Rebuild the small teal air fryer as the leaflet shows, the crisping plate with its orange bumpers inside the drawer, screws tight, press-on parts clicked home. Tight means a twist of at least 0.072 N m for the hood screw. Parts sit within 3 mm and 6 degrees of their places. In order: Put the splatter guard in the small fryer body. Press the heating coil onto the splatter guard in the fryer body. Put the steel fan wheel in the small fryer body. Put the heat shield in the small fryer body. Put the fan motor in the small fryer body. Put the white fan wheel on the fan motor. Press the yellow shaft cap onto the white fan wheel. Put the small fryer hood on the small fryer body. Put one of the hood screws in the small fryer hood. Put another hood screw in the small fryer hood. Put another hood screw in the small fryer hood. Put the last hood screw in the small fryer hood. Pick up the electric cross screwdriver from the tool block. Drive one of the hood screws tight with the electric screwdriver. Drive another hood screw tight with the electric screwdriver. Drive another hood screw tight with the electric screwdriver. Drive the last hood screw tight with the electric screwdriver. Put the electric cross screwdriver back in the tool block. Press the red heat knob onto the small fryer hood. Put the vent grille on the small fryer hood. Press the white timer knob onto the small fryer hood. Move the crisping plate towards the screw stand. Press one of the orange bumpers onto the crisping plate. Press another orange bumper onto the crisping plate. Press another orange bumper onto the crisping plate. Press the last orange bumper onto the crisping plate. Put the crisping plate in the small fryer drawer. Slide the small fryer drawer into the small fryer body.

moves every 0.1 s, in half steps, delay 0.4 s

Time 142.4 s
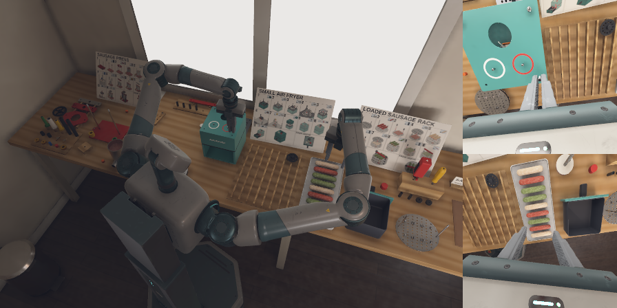C551 R601785460500600500580500440062e590741379 L490800523500600499594500467008e408727545

L497520497
L499518499
L497512500
hold
hold
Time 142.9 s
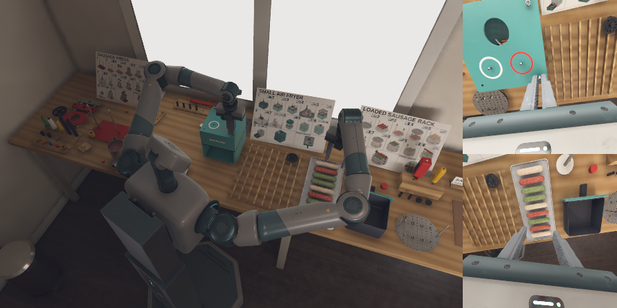C551 R601785460500600500580500440062e590741379 L490804522500600500594500467008e408728546

L497498500
hold
hold
L497498500500500500513
hold
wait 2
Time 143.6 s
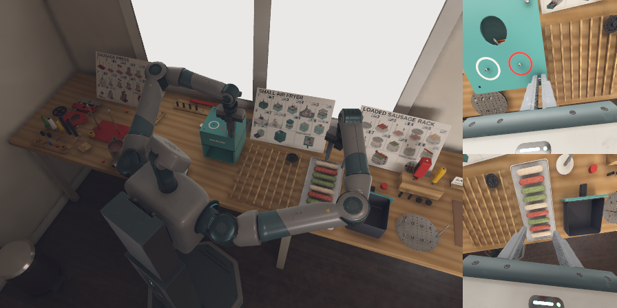C551 R601785460500600500580500440062e590741379 L490806522500600499594500467008e408730546

L497484500
L497460500
L486438509
L466428526500498500500
L439438547500494500500e435480500
L417460567500492500500e412494506
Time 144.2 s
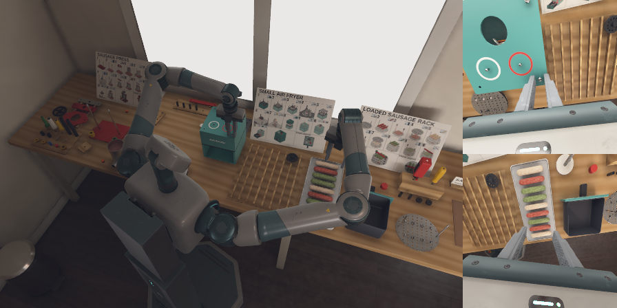C551 R601785460500600500580500440062e590741379 L490805522500600499594500467021e408730546

L401486579500492500500e400512510
L394506587500490500500e394528513
L394518589500490500500e394536510
L394526589501490501500e400540507
L394532587501490501500e401544503
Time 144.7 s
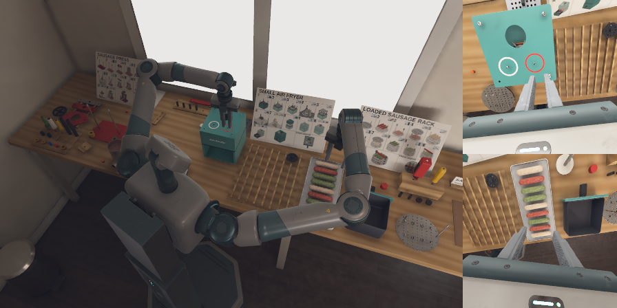C551 R601785460500600500580500440062e590741379 L482794529500600499595500469021e398725546

L396536585501490501500e408542499
L396540585501490501500e411544496
L397542587501490501500e417544493
L398544585501490501500e422544490
L398546582500490500500e428540487
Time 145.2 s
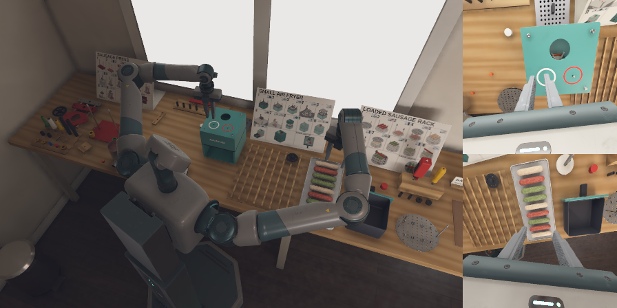C551 R601785460500600500580500440062e590741379 L461797547500600499597499476021e375732547

L400548584501490501500
L400548584501490501500
L400550584501490501500
L401550582501490501500
L400554581501492501500
